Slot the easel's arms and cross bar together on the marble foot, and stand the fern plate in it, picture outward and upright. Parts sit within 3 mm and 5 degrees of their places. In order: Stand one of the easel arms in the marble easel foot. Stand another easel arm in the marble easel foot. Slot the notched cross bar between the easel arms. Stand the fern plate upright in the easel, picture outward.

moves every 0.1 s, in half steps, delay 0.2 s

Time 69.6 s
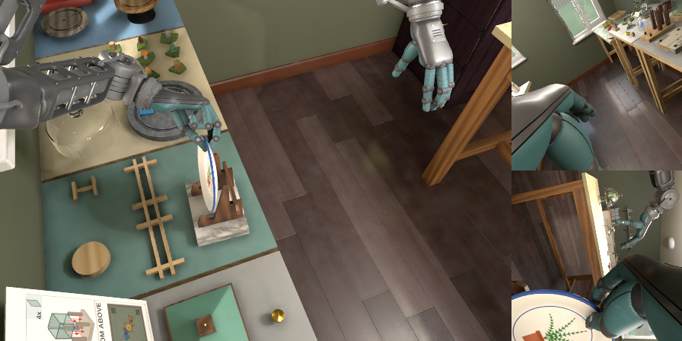C555 R471654374538568438591485539000t516540624i526553625m506553625r490543556e415567325 L581641401496599491466507594096t515512623i521394624m504394625r487393622e536611508

hold
R500500500
R502508499
R507518496501502498500
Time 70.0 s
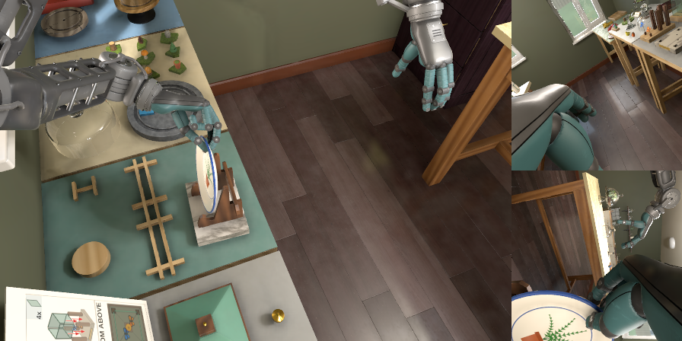C555 R471654374538568438591485539000t515540624i526553625m505553625r490543556e415567325 L580641401496599491466507594096t515512623i521394624m504394625r487393622e536611508

R507522496501504498500t500538478m500483490
R507522498
R504522499
R504520499
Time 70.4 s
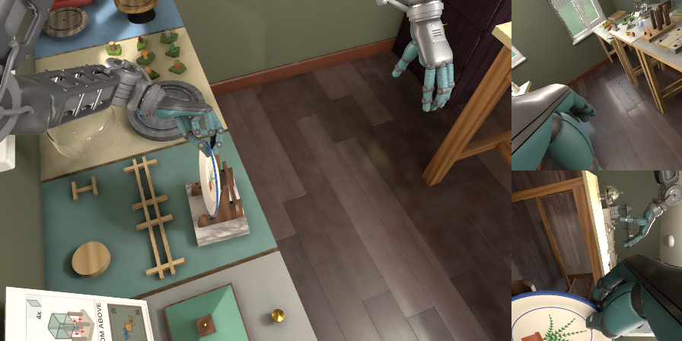C555 R472658374538568437591484538000t516540624i526553625m507553625r490543556e417570326 L580641401496599491466507594096t515512623i521394624m504394625r487393622e536611508

R500516500i493483492m498484491
R498514499
R498512499
R498508499i495482491m499483490
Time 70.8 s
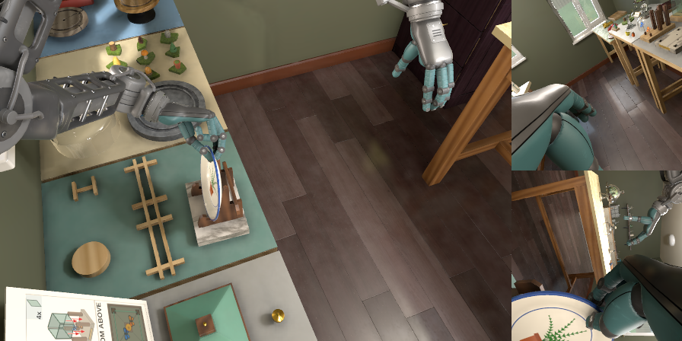C555 R473662373538568437591484537000t515540624i524553625m506553625r490543556e418573326 L580641401496599491466507594096t515512623i521394624m504394625r487393622e536611508

R498504499
hold
hold
hold
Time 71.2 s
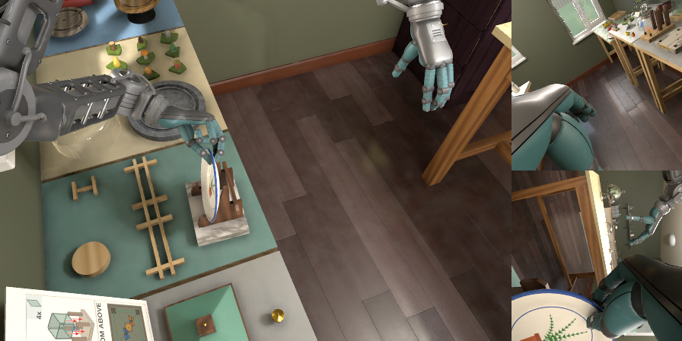C555 R472664373538568437591484537000t515540624i523553625m506553625r490543556e418573327 L580641401496599491466507594096t515512623i521394624m504394625r487393622e536611508

R500500500t499520491i498490496m500491495
Rt501500500i500499500m500499500
Rt500498500i500502500m500502500
Rt500497500i500504500m499504500
hold
Rm500502500
hold
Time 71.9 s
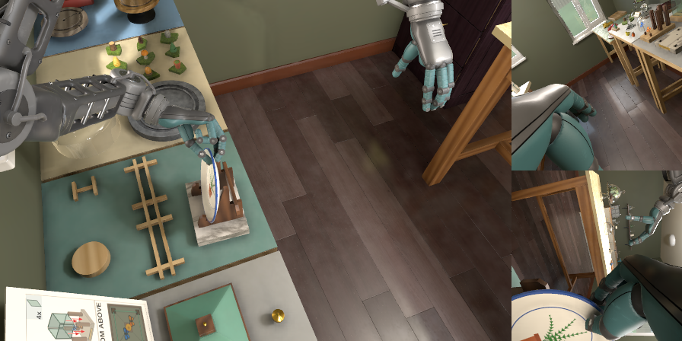C555 R472664373538568437591484537005t515537624i523557625m505557625r490543556e418574327 L580641401496599491466507594096t515512623i521394624m504394625r487393622e536611508

hold
R496494507t500495500i500505500m500504500r500498504
R491482516r500497506
R490464533501496496500m501503500r500497507
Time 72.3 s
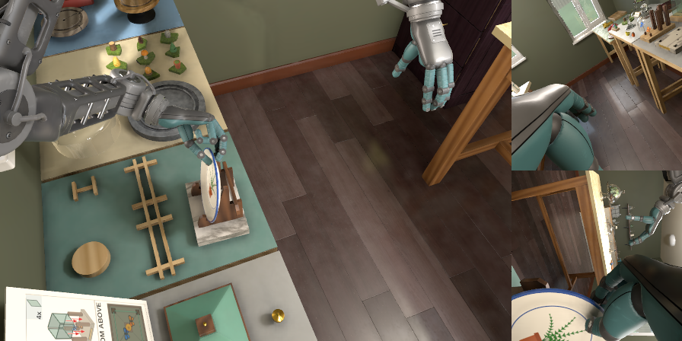C555 R472663374538568437591484537009t515535624i523559626m506559626r490543557e418574327 L581641401496599491466507594096t515512623i521394624m504394625r487393622e536611508

R494450548500490494500r500499505
R511446555501484490500t500489500i501510500m500511500r500500504
R536452554501476484500t500485500i501514500m500515500e511502497
R554458551500468479500e520504496
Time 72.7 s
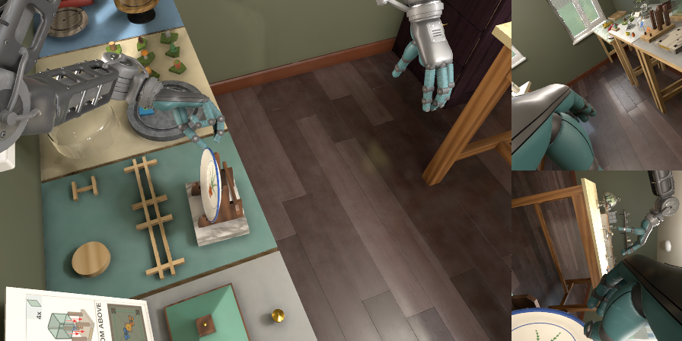C555 R472654383544567440588480543021t515529624i523565626m506564626r490540565e417573327 L580641401495599491466507594096t515512623i521394624m504394625r487393622e536611508

R560462551500466479500i500506500
R559462549500468479500
R557462548500468479500
R548468541501472484500
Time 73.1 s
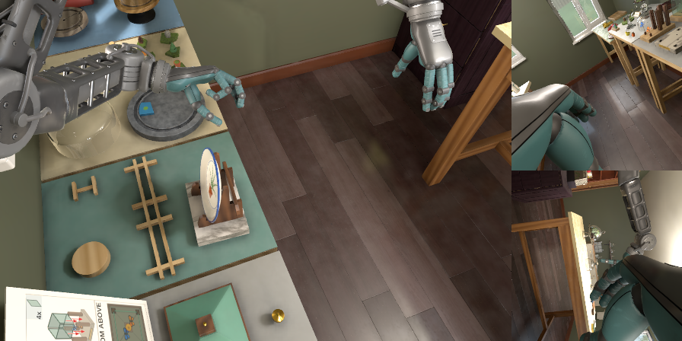C555 R485645394566559453572468562045t515517624i524577626m506577626r490540566e421574326 L580641401496599491466507594096t515512623i521394624m504394625r487393622e536611508

R535476529500480487500
R522486517500488492500
R510494507501494496500
hold
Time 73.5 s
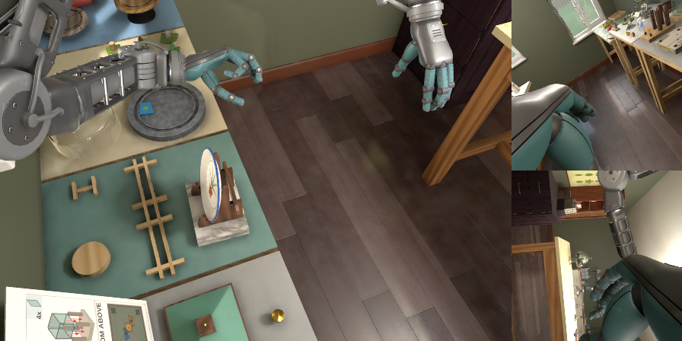C555 R493640401578552464558462572045t515517624i524577626m506577626r490540566e423574326 L580641401496599491466507594096t515512623i521394624m504394625r487393622e536611508

hold
hold
hold
hold
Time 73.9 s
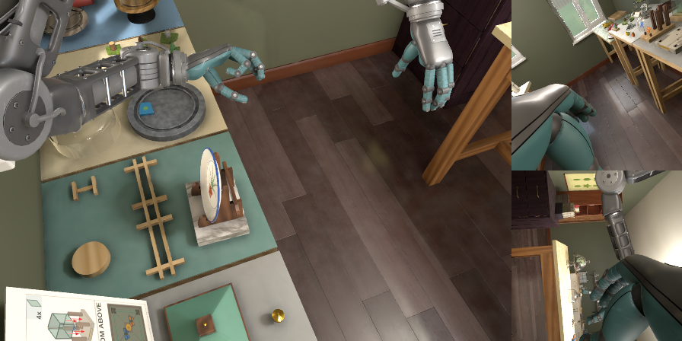C555 R494640402578551465557462572045t515517624i524577626m506577626r490540566e423574326 L580641401496599491466507594096t515512623i521394624m504394625r487393622e536611508

hold
hold
hold
hold
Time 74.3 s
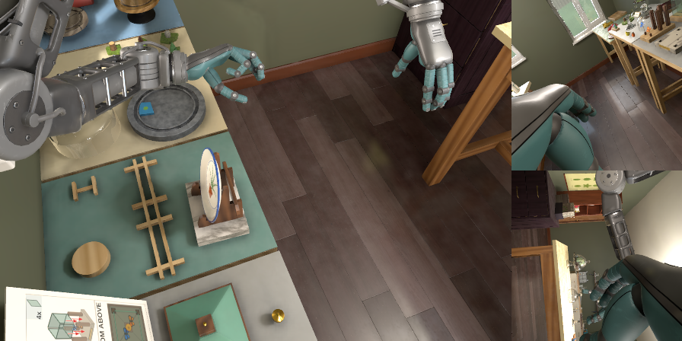C555 R494640402578551465557462572045t515517624i524577626m506577626r490540566e423574326 L580641401496599491466507594096t515512623i521394624m504394625r487393622e536611508

hold
hold
hold
hold
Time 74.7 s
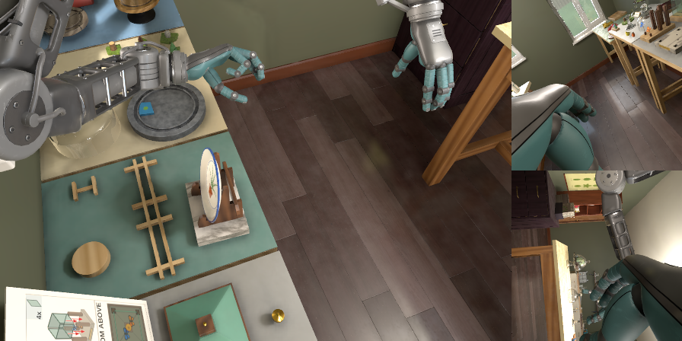C555 R494640402578551465557462572045t515517624i524577626m506577626r490540566e423574326 L580641401496599491466507594096t515512623i521394624m504394625r487393622e536611508

done
